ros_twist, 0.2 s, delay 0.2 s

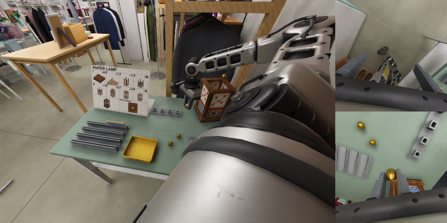R 297 -471 176, 0 -1 -100, 91 -42 0, 24. L 240 400 331, 0 0 -100, 79 -62 0, 110. Base. Head -50 45. Camera 92 -62 574, 46 -54 -71, -77 -64 0

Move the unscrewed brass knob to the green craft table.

right_twist: {linear: {x: -0.006, y: 0.058, z: -0.217}, angular: {x: 0.03, y: -0.03, z: -1.10}}
right_gripper: {position: 0.000}
left_twist: {linear: {x: 0.000, y: 0.000, z: 0.000}, angular: {x: 0.00, y: 0.00, z: 0.00}}
left_gripper: {position: 0.110}
cmd_vel: {linear: {x: 0.000, y: 0.000}, angular: {z: 0.00}}
head: {pan: 0.00, tilt: 0.00}
